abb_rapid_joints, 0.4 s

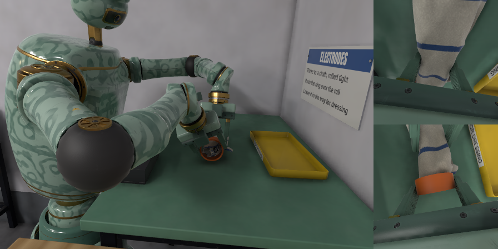R joints 94 53 -82 133 85 -70 9, 482 -93 908, 39 50 -77, 90 -5 43, 67. L joints 109 21 -94 98 124 -84 4, 498 -9 900, -3 -30 -95, 99 -11 0, 51. Torso joints 208. Base. Camera 446 -752 1184, -5 95 -30, 100 6 3
T_ROB_R: MoveAbsJ [94.2,53.0,-82.1,132.8,84.7,-69.6,9.3], vmax, fine, tool0;
T_ROB_R: g_MoveTo 66.7;
T_ROB_L: MoveAbsJ [109.3,21.3,-93.6,98.2,124.4,-84.1,3.5], vmax, fine, tool0;
T_ROB_L: g_MoveTo 51.2;
Set_torso [208.3];
Set_base [0.0,0.0,0.0];

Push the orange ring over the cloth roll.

T_ROB_R: MoveAbsJ [93.8,53.0,-81.9,132.5,84.4,-69.0,7.5], vmax, fine, tool0;
T_ROB_R: g_MoveTo 52.1;
T_ROB_L: MoveAbsJ [109.4,21.4,-93.5,98.3,124.5,-84.1,3.5], vmax, fine, tool0;
T_ROB_L: g_MoveTo 41.5;
Set_base [0.1,0.0,0.0];
